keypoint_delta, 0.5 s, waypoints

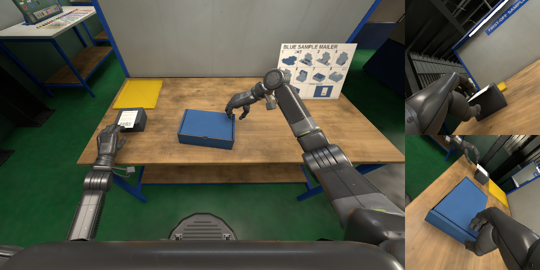R 156 469 468, 1 100 7, -99 0 16, 28, tips 15 26 124, 21 68 125, 4 69 126, -12 69 122, -27 71 109. L -356 498 392, -5 52 85, 4 85 -52, 29, tips 15 -25 124, 21 -69 125, 4 -69 125, -12 -69 122, -27 -72 110. Base. Head 0 52. Camera 1426, 0 79 61, 100 0 0

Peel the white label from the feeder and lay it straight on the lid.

R500500500504501500495501502t500500500i500500500m500500500r500500500l500500500 L497500542500486510501514492t500492500i500510500m500510500r500510500l500511500 B500500500
